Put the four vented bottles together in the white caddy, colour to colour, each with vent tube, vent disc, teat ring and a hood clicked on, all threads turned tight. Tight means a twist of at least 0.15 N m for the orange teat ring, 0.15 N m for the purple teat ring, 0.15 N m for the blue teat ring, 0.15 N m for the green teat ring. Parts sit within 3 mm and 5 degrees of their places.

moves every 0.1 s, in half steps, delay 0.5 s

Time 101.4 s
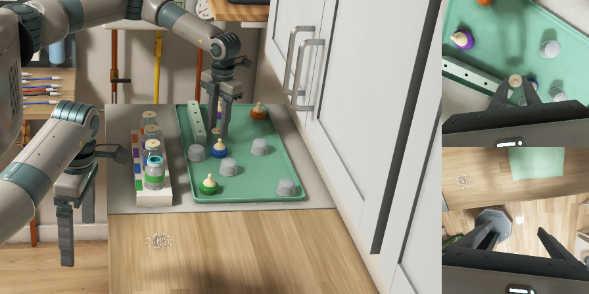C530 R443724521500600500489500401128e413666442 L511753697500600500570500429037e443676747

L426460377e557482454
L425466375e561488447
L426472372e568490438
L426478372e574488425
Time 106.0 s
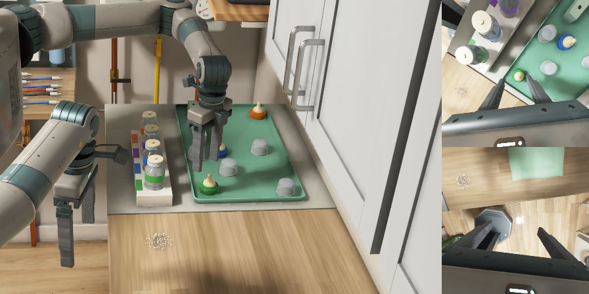C530 R443724520500600500489500401128e413667442 L506748636499600500547500588062e474677714

L500530500
L498562501
L497584499
L496586500
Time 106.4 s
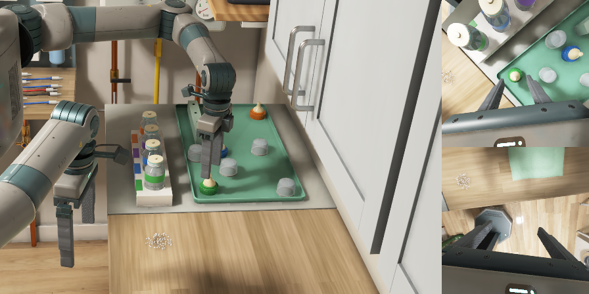C530 R443724520500600500489500401128e413667442 L508751636500600500535500594062e474678714

L497560499
L498534501
L498512501
hold
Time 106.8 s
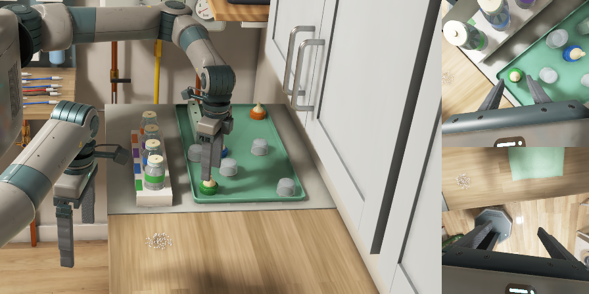C530 R443724520500600500489500401128e413667442 L508756636500600500535500594062e474681713

hold
hold
hold
L498498501500500500460
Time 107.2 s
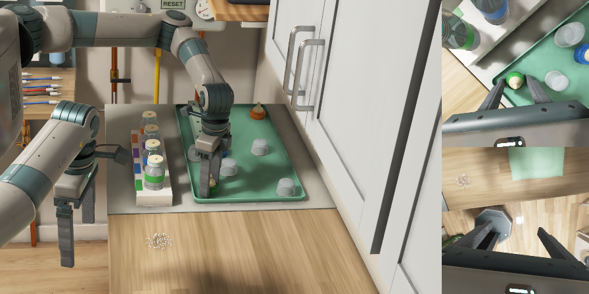C530 R443724520500600500489500401128e413667442 L508765636500600500535500594062e474686713

L498498501500500500460
L498498501500500500460
L498498501500500500490
L498494501500498500490
L496472500500490500490e501484502
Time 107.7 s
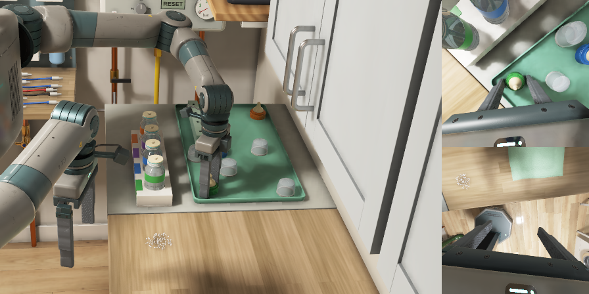C530 R443724520500600500489500401128e413667442 L508765636500600500535500594062e474686713

L493446500500478500500e502468503
L481416495499452498500
L464396491500428500500
L443384487500408500500
L422384484499396503500
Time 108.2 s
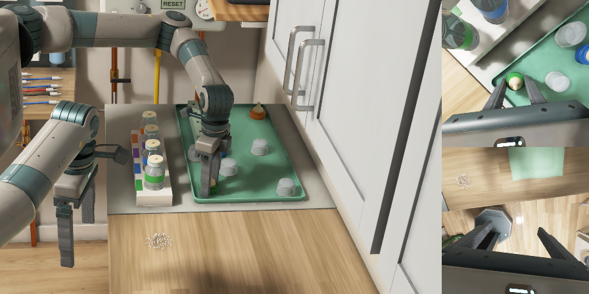C530 R443724520500600500489500401128e413667442 L508765636500600500535500594049e474686713

L405392478499390503500
L392404476501388502500e505452497
L381426473501390502500e507458491
L378450471501394502500e511468487
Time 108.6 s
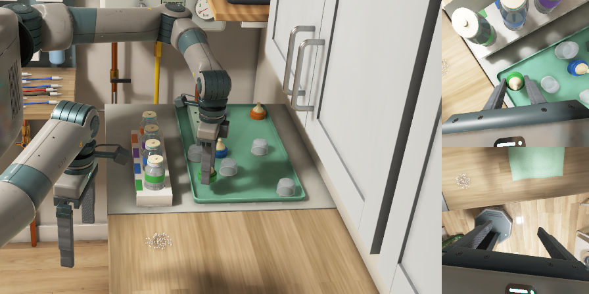C530 R443724520500600500489500401128e413667442 L505753635501600500511500599049e474680714

L387482475499406503500e510486485
L403506479499420503500e510502482
L433516486499446503500e509506483
Le507510491
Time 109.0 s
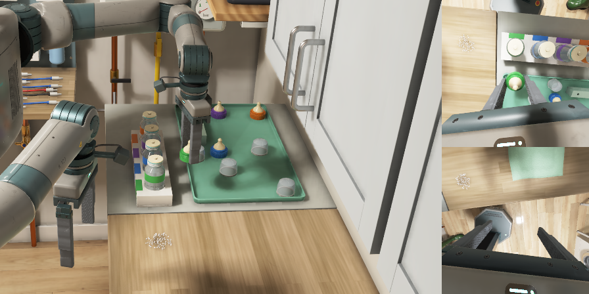C530 R443724520500600500489500401128e413667442 L492737632501600500455501589049e473673715

hold
hold
L496500500500498500500
hold
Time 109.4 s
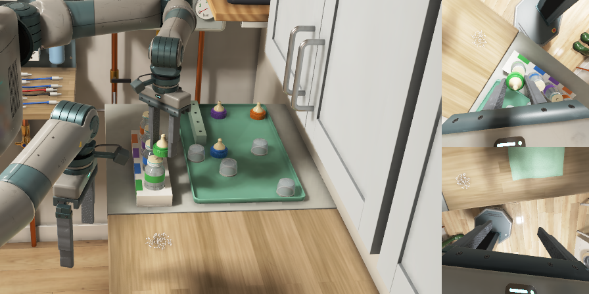C530 R443725520500600500489500401128e413666442 L475734628501600500418501558049e475669713

L498498501
L498500501
L498508501
L497516502
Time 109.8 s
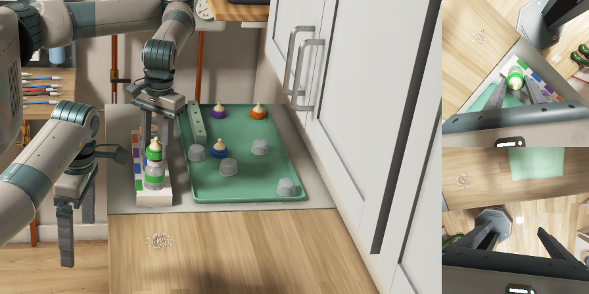C530 R443724520500600500489500401128e413667442 L473735627500600500414500551049e475670712

L497522502
L498522504
L499516503
L498510501
hold
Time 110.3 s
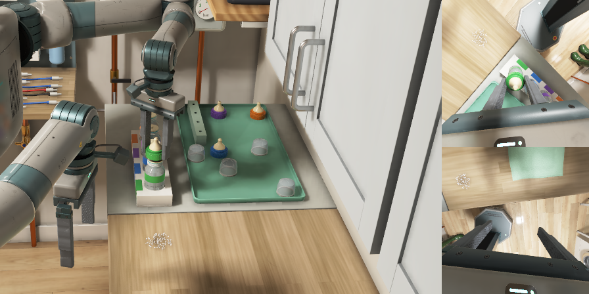C530 R443724520500600500489500401128e413667442 L472736627500600500413500550049e475671712

hold
hold
L498502501500530500500
L498504501500560500500
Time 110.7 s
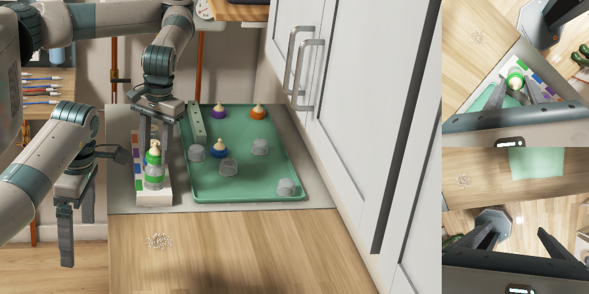C530 R443724520500600500489500401128e413667442 L472739627500600500413500550049e475672712

L498504501500600500500e501498502
L498502501500624500500
L498502501499642498500
L498502501500650500500
L498502501500654500500e501500497
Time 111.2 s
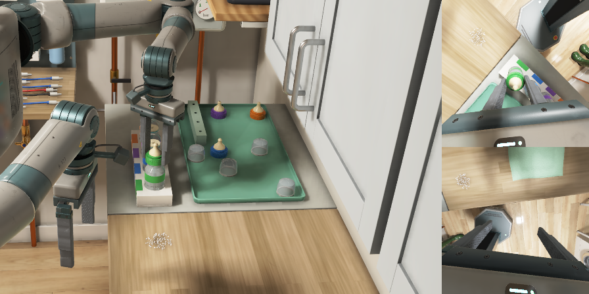C530 R443724520500600500489500401128e413667442 L472740627500600500415500552049e475673712

L497502499500654500500
L497502499500654500500
L497502499500654500500e501498502
L496502500500654500500
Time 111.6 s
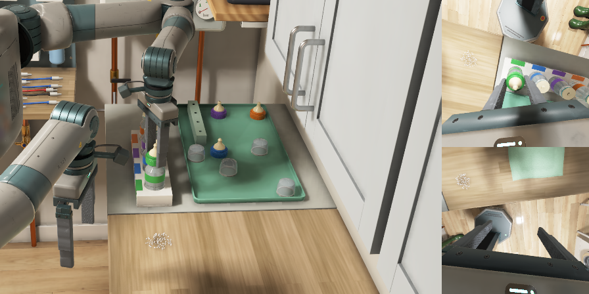C530 R443724520500600500489500401128e413667442 L473740627500600500456500590049e475673712

L496502500498656501500
L497502502500656500500
L497502502500654500500e499498503
L497502502500654500500
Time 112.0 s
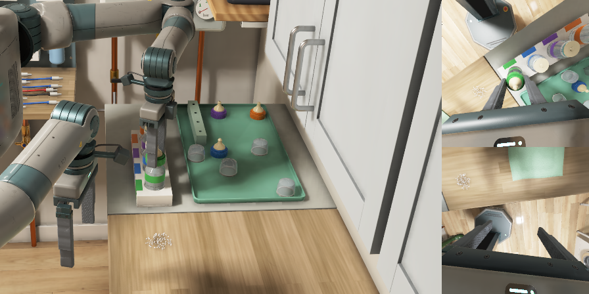C530 R443724520500600500489500401128e413667442 L473740627500600500534499594049e476672711

L497502502501654502500
L497502502501654502500e500500500
L497502502501654502500
L495502503500654500500
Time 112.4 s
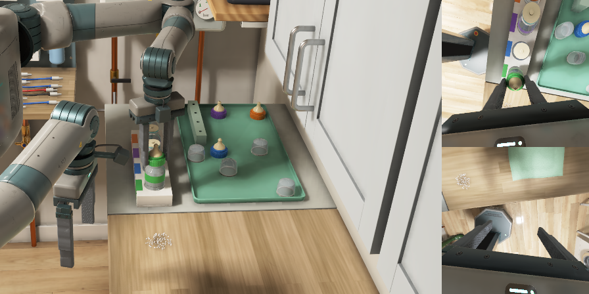C530 R443724520500600500489500401128e413667442 L472740627501600500592499540049e476672711

L495502503500654500500e500496500
L496502505500654500500
L498502504503654501500
L498502504503654501500
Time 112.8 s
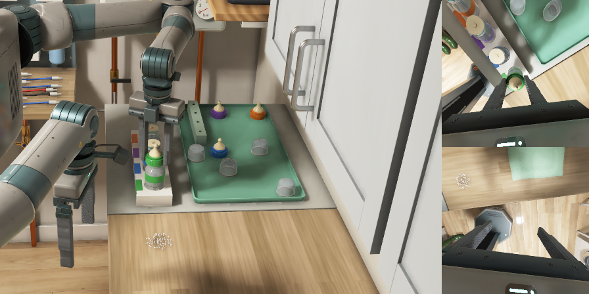C530 R443724520500600500489500401128e413667442 L472740626500600500588500452049e476672711

L498502504503654501500e502498496
L498502504502654499500
L498504504500654500500
L498504504500654500500
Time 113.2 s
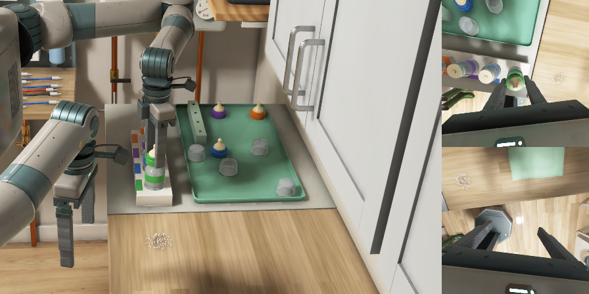C530 R443724520500600500489500401128e413667442 L472740627501600499526499404049e475671712

L499504503502648499500e502498499
L499502503502610499500
L499502503502566499500
hold
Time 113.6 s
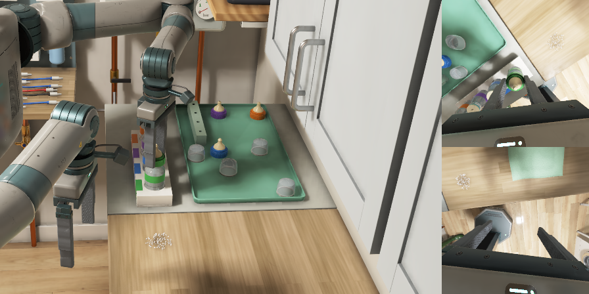C530 R443724520500600500489500401128e413667442 L472740627500600500457500409049e475671712

hold
hold
hold
L498498501500500500500
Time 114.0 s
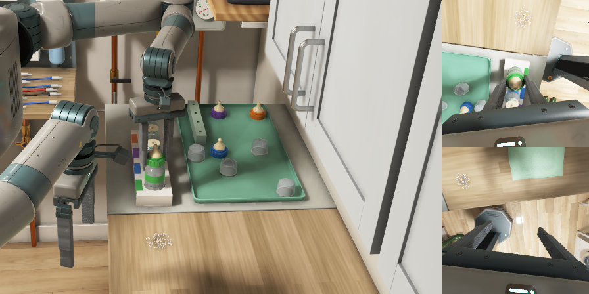C530 R443724520500600500489500401128e413667442 L472740627500600500407500464049e475671712

hold
hold
hold
L498498501500500500510
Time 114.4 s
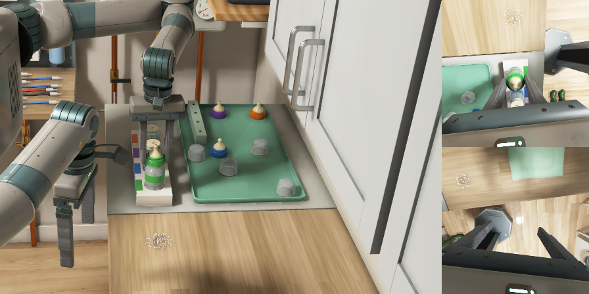C530 R443724520500600500489500401128e413667442 L472740627500600500403500476049e475670712

L498498501500500500508
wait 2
L497500502499496498500
L498500501499462498500
L498500501500416500500
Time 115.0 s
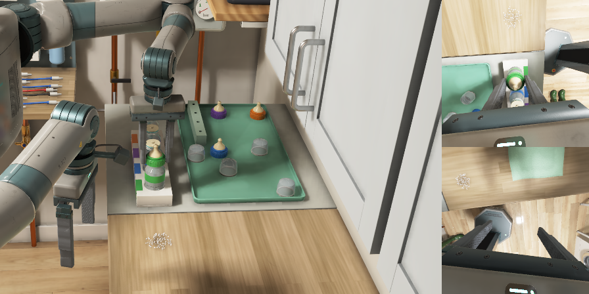C530 R443724520500600500489500401128e413667442 L472740627500600500403500476057e475670712

L498500501500374500500
L498500501500352500500e502500499
L498500501500342500500
L498498501500340500500
L498498501500338500500
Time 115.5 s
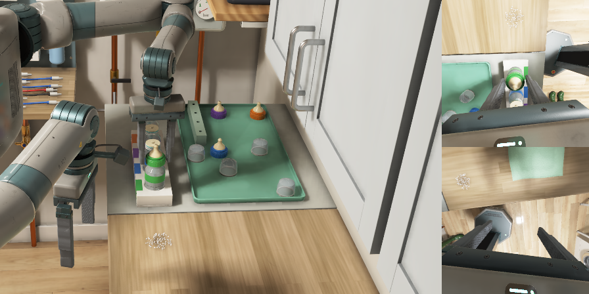C530 R443724520500600500489500401128e413667442 L472740627500600500407500462057e475671712

L498498501500338500500e501500502
L498498501500338500500
L498498501500340500500
L497498502500340500500
